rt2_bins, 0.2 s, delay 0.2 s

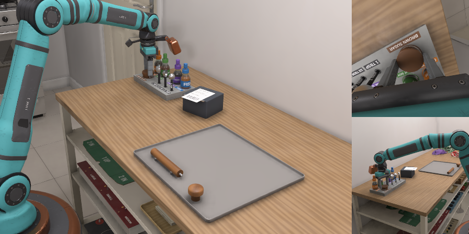R 693 458 57, 0 0 -100, -1 100 0, 55. Base. Camera 275 -1255 680, 28 86 -44, 95 -30 0

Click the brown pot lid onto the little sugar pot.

0 127 127 129 128 128 128 154 128 128 128
